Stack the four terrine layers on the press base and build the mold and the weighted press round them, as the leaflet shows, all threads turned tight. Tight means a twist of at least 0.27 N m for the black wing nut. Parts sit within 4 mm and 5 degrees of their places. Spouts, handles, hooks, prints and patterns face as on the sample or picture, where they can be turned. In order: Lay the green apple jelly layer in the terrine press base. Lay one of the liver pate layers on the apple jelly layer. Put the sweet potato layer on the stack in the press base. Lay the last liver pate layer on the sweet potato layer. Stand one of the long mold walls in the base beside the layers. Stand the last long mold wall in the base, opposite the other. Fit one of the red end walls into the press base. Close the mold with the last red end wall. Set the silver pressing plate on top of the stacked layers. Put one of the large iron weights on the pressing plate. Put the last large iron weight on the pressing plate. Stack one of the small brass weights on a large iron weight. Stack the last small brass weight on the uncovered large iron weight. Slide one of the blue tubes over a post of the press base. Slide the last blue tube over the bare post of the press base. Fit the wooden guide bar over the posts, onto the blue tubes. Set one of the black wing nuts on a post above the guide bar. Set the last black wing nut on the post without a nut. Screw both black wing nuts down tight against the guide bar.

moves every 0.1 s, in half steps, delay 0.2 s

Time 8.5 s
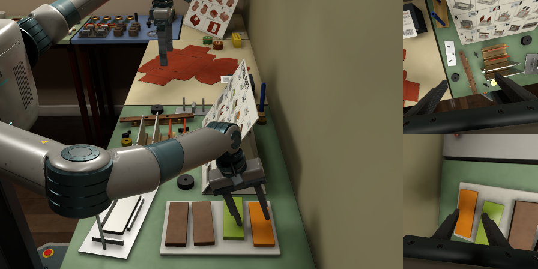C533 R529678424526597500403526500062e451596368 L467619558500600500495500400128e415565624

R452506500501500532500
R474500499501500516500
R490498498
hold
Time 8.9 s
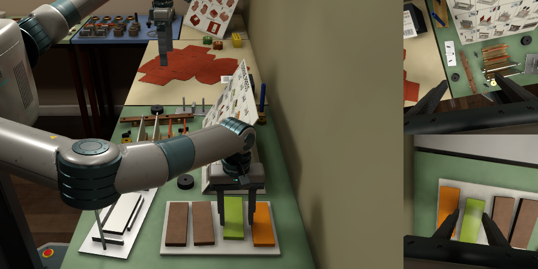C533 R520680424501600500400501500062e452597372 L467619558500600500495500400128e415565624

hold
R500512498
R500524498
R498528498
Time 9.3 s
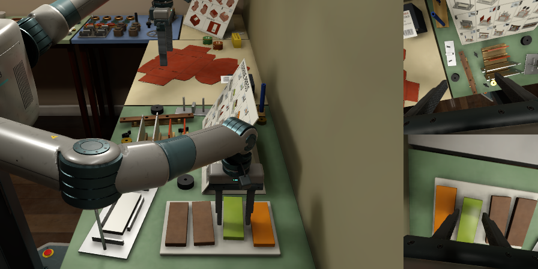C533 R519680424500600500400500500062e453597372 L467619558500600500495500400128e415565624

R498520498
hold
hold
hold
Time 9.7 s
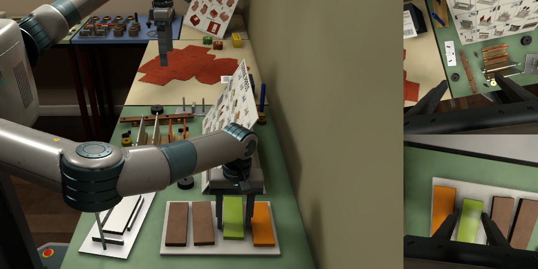C533 R519684424500600500400500500062e453599373 L467619558500600500495500400128e415565624

R498498498500500500497
R498498498500500500496
hold
R498498500500500500497
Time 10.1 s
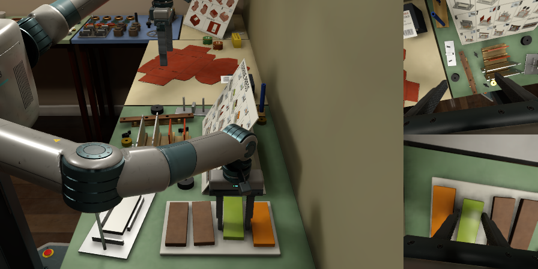C533 R519684424500600500400500500058e453599373 L467619558500600500495500400128e415565624

hold
R498498498500500500497
hold
hold
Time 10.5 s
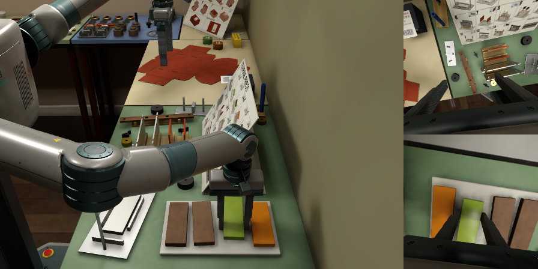C533 R519684424500600500400500500052e453599373 L467619558500600500495500400128e415565624

R498498498500500500497
hold
hold
R498498500500500500497
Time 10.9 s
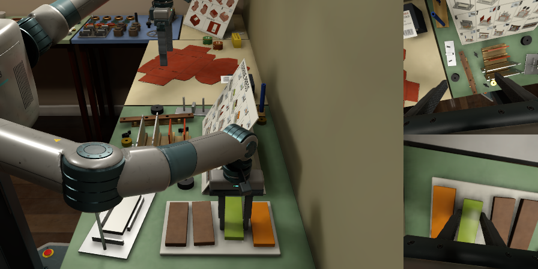C533 R520684424500600500400500500049e453599373 L467619558500600500495500400128e415565624

hold
hold
hold
R496498498500500500497
R496498498500500500496
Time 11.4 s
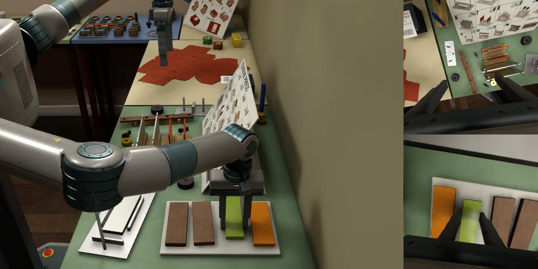C533 R520684424500600500400500500047e453599373 L467619558500600500495500400128e415565624

hold
hold
R498478498
R498454498
R496418498e500454496
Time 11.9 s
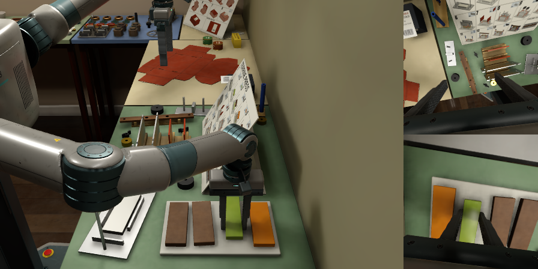C533 R519684424500600500400500500044e453599373 L467619558500600500495500400128e415565624

R488394500e498440494
R462388506500502500500e487436477
R432402511500504500500e481444465
R403436516500508500500e472458451
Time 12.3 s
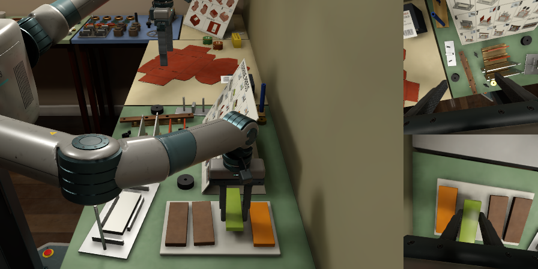C533 R519671424500600500400500500044e452590371 L467619558500600500495500400128e415566624

R383470519502508500500
R371500521502510502500
R369512521502510502500
R369518521500510502500
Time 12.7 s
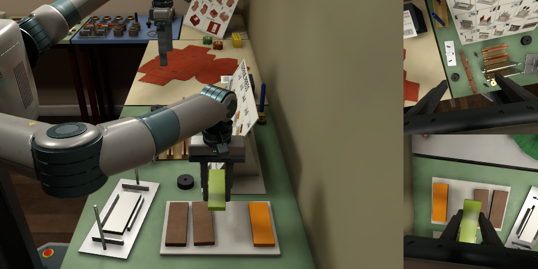C533 R503661427501600500400501504044e446584361 L467619558500600500495500400128e415566624

R369520521500508502500
R367522524500508502500e485506477
R367522524500508502500e489506484
R367520524502508502500e492506488
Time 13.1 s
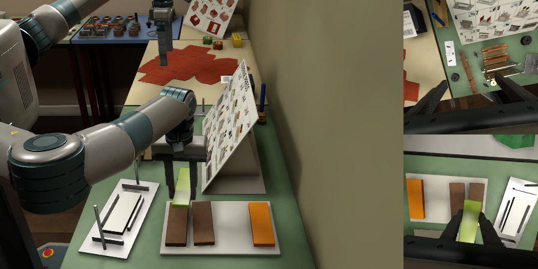C533 R478664431501600499400501510044e442585355 L467619558500600500495500400128e415566624

R369520523502508502500e496508494
R369518521502510502500
R377520521500508502500
R405526516500506502500
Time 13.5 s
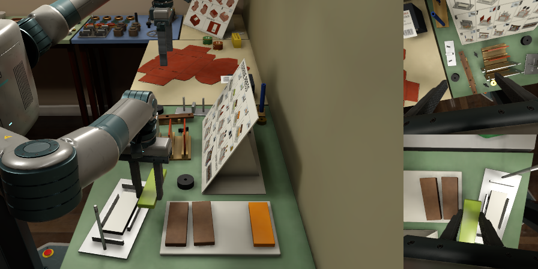C533 R456668436501600500401501515044e441585353 L467619558500600500495500400128e415566624

R438530511500504502500
R468524505
hold
hold
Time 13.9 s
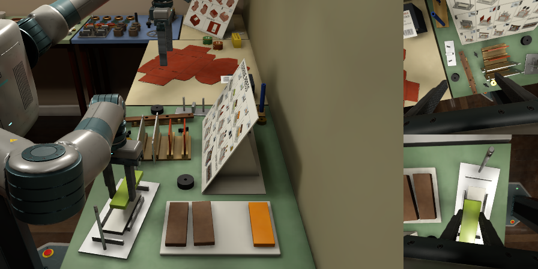C533 R444672438501600499402501518044e443589355 L467619558500600500495500400128e415566624

hold
hold
R498512500
R500526500
R500540500
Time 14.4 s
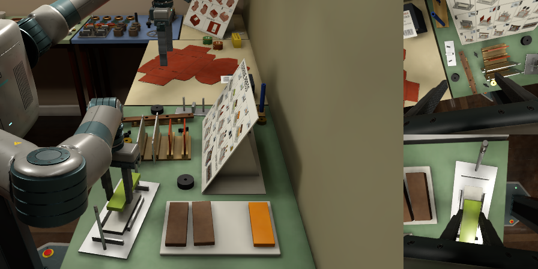C533 R443674438500600499402500518044e443590355 L467619558500600500495500400128e415566624

R500540498
R498532498
R496522498
hold
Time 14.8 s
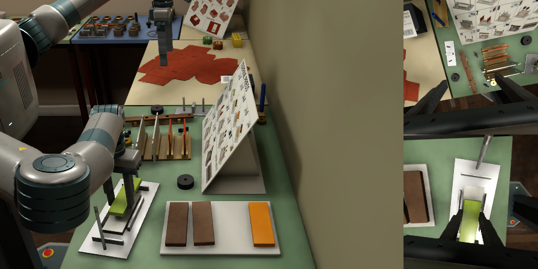C533 R443680438500600499402500518044e443595356 L467619558500600500495500400128e415566624

R498504498502500500516
R498502498
R498500498500500500500
hold
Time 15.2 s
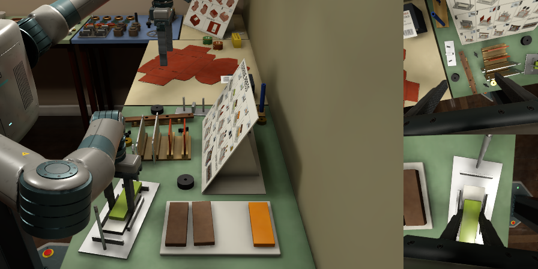C533 R443682438500600500402500518060e443596355 L467619558500600500495500400128e415566624

hold
hold
R498498500500500500497
R498498498500500500496
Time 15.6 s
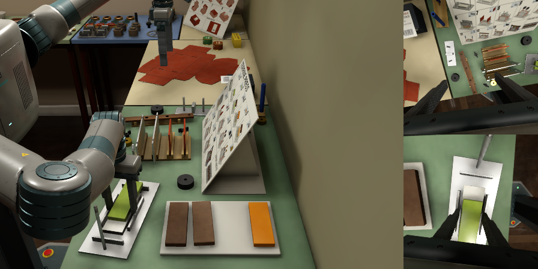C533 R443682438500600500402500518060e443596356 L467619558500600500495500400128e415566624

hold
R498500498500500500497
hold
R498500500500500500497
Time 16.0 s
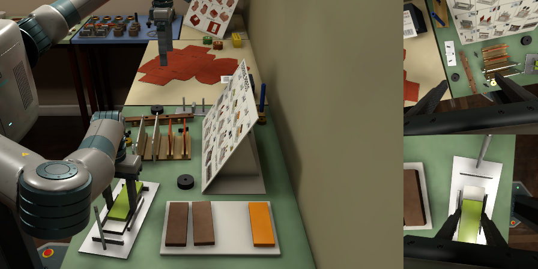C533 R443682438500600500402500518053e443596356 L467619558500600500495500400128e415566624

hold
hold
R498498498500500500497
hold
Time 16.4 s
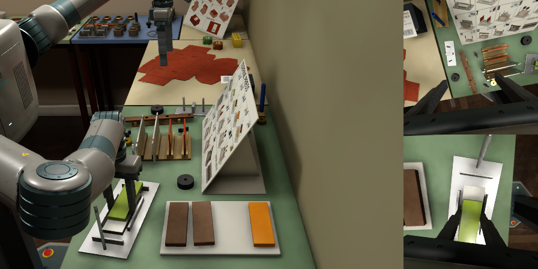C533 R443682438500600500402500518050e443596356 L467619558500600500495500400128e415566624

hold
hold
R498494498500500500497
R498490494500500500496
R496488488e494484488
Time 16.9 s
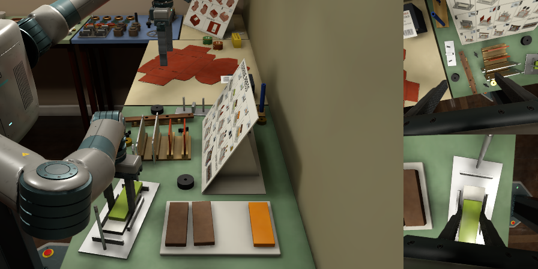C533 R443682438500600500402500518046e443596356 L467619558500600500495500400128e415566624

R493488480
R493490474
R493494470
R495500470
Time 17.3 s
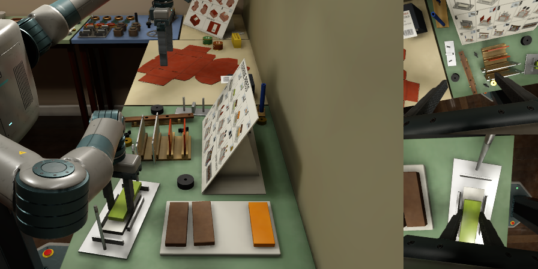C533 R442680436499600499402500518044e442594353 L467619558500600500495500400128e415566624

R493504472
R495506478
R495506484
R496506492
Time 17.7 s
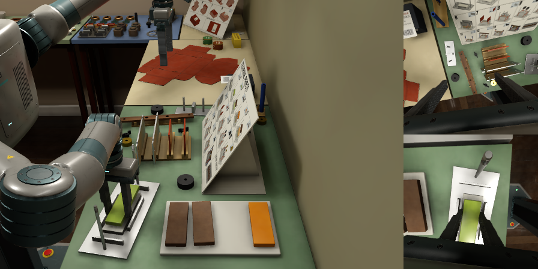C533 R442681431500600500402500518044e438594349 L467619558500600500495500400128e415566624

R498504496
R498502498
hold
hold
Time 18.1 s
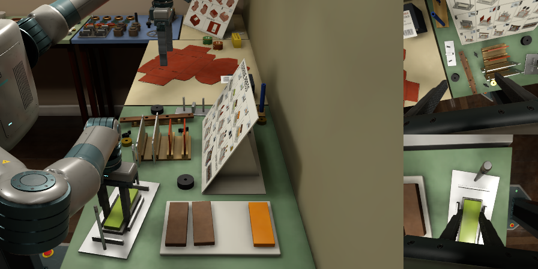C533 R442682430499600499402500518044e438595348 L467619558500600500495500400128e415566624

hold
R498498500502500498516
hold
hold
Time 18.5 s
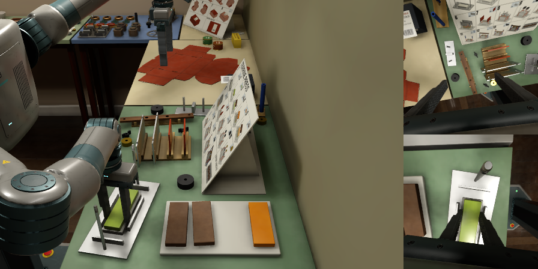C533 R442682430500600499402500518056e437595348 L467619558500600500495500400128e415566624

R498500498500500500500
hold
hold
R498498500
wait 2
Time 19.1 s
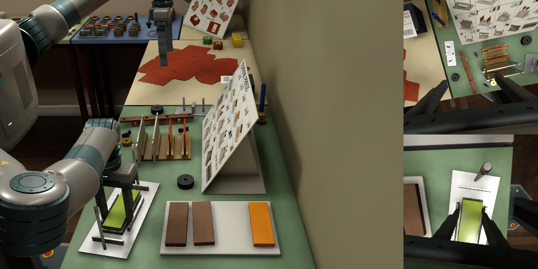C533 R442682430500600500402500518060e437595348 L467619558500600500495500400128e415566624

R498498500
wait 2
R504478500
R516460497500498500500
R554458494500494500500
R594474490500488500500e502474502
R626488487500482500500e508482510
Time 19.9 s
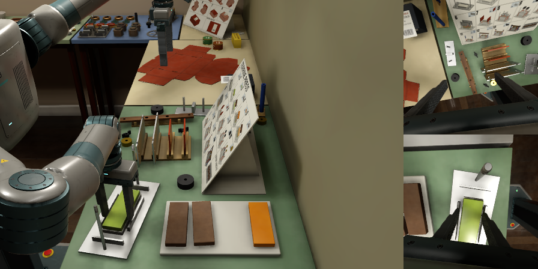C533 R445677430500600500401500517060e437592347 L467619558500600500495500400128e415566624

R638494486500480500500e515488517
R638496486500482500500e521498527
R632498487500484498500e523500531
R604508490500486498500
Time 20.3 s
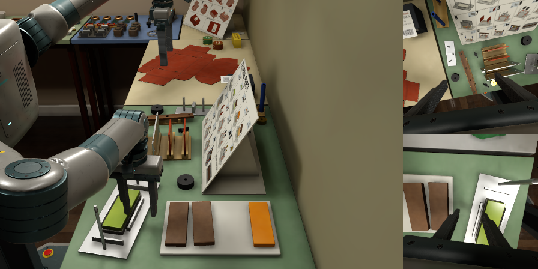C533 R464676428499600500400499508060e439589350 L467619558500600500495500400128e415565624

R568518493
R534518497
R512512496500498498500
hold
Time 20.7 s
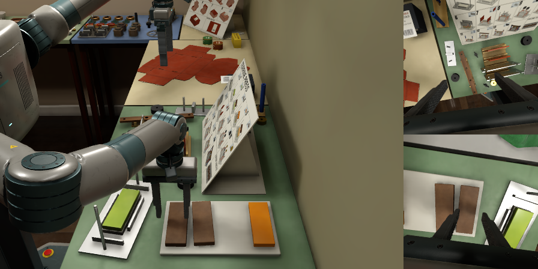C533 R481678427499600500400499500060e442591354 L467619558500600500495500400128e415566624

R498500498
hold
hold
R494504500
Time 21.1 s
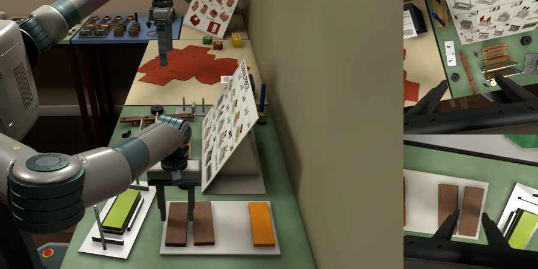C533 R482679426500600500400500500060e442591354 L467619558500600500495500400128e415566624

R492510502
R492522500
R496530500
R498528500
R498518500
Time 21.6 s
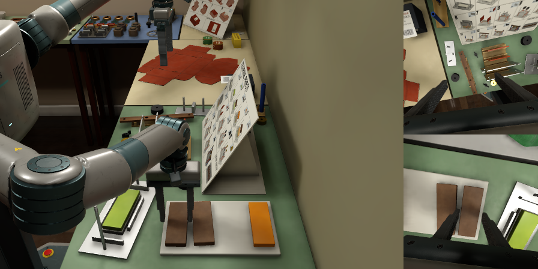C533 R481681427500600500400500500060e442593354 L467619558500600500495500400128e415566624

R498508500
hold
hold
R498498498500500498497
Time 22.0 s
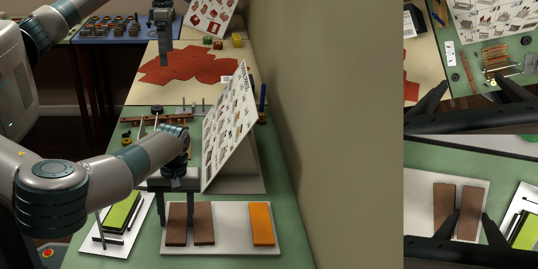C533 R482685427500600500400500500060e443595355 L467619558500600500495500400128e415566624

R498498498500500498496
hold
R498498498500500500497
hold
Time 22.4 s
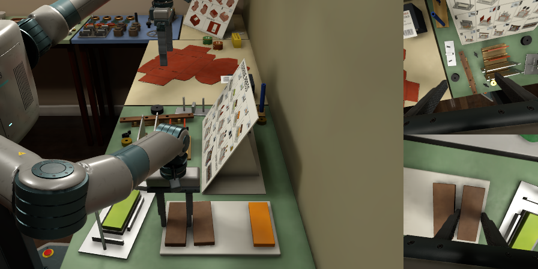C533 R481685427500600500400500500056e442595354 L467619558500600500495500400128e415566624

R498498498500500500497
hold
hold
R498498500500500500496
R498498500500500500509
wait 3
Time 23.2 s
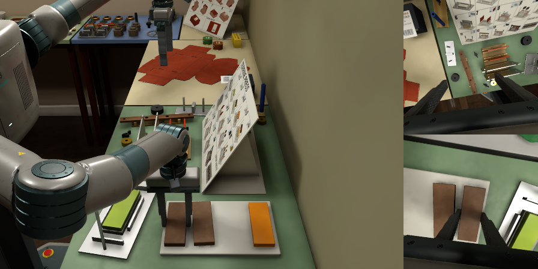C533 R481685427500600500400500500053e442595354 L467619558500600500495500400128e415566624

hold
R498480498
R498456498
R498420498
R492396500
R474386507500504500500e492438494
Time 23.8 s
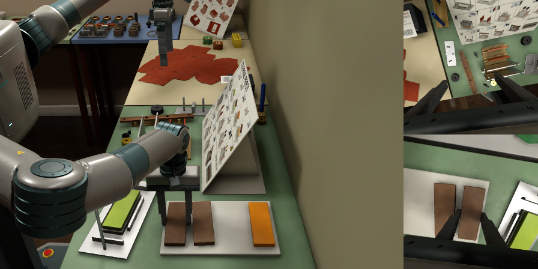C533 R482679427500600500400500500053e442592354 L467619558500600500495500400128e415566624

R451396514500508500500e490438494
R421436523500512500500e492456496
R397478530500514502500
R383508533500516502500
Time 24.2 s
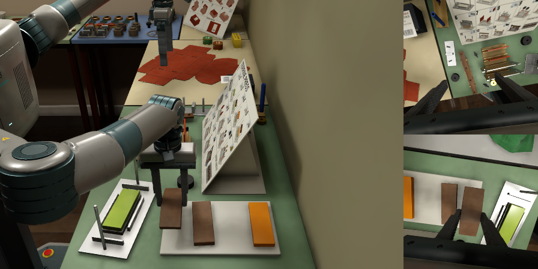C533 R475662429501600500400501504053e440581352 L467619558500600500495500400128e415566624

R379522535500516502500
R379526535500516502500
R385528533500514502500e517514519
R413530526
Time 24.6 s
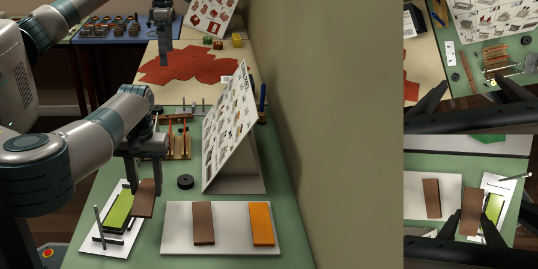C533 R458664434501600499401501512053e441582353 L467619558500600500495500400128e415566624

R443530514502506500500
R472524507
hold
R496502498500500502500
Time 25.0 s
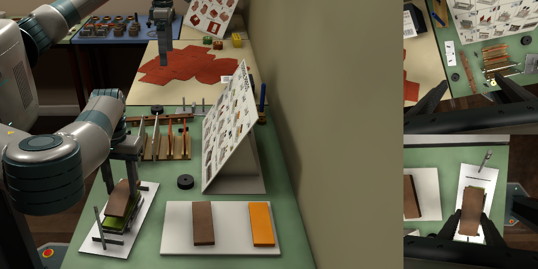C533 R443669439501600500402501518053e443585355 L467619558500600500495500400128e415566624

hold
hold
R498512500
R498528498
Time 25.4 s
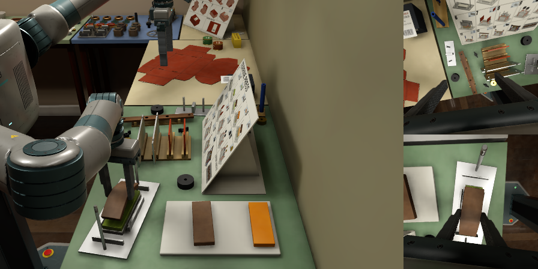C533 R443670438500600500402500518053e443586355 L467619558500600500495500400128e415566624

R498540498
R498542498500500498500
R498532498
R498522498
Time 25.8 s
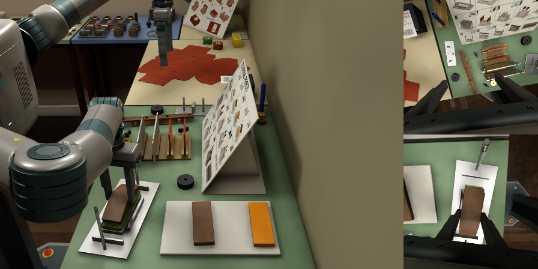C533 R443676438500600500402500518053e443590356 L467619558500600500495500400128e415566624

R498510498
R498504498500500500510
R498500500500500500507
R498500500
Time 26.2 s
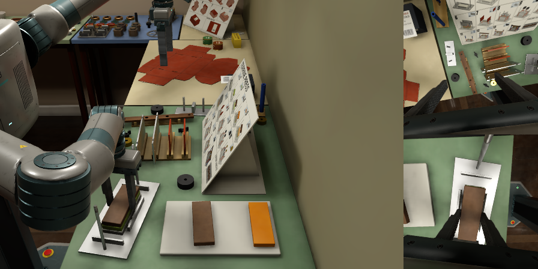C533 R443679438500600500402500518061e444592356 L467619558500600500495500400128e415566624

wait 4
R498498498
R498498496
hold
hold
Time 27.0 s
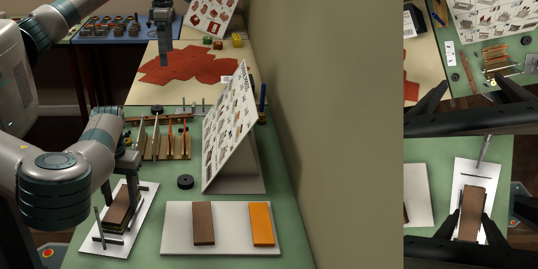C533 R443679438500600499402500518060e444592356 L467619558500600500495500400128e415566624

R498500498
hold
hold
R500478498
R506456498e498466500
